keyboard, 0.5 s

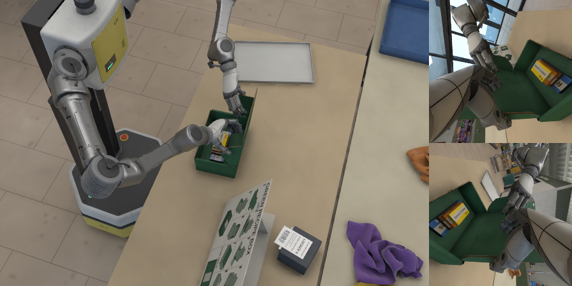R 72 1514 1007, 61 79 -8, 30 -14 94, 75, tips 11 5 134, 25 96 135, 7 96 135, -12 97 132. L 117 1514 1173, 56 79 -25, 24 13 96, 76, tips 11 -4 134, 25 -96 136, 7 -96 136, -11 -97 131. Base. Camera 1713, 1 83 55, 100 -1 0

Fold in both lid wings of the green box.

R> a4 s15 x8 thumb 0 6 0 index 0 -3 0 middle 0 -2 0 ring 0 -6 0 L> d4 w15 x8 thumb 0 -6 0 index -1 3 0 middle 0 2 0 ring 0 5 0
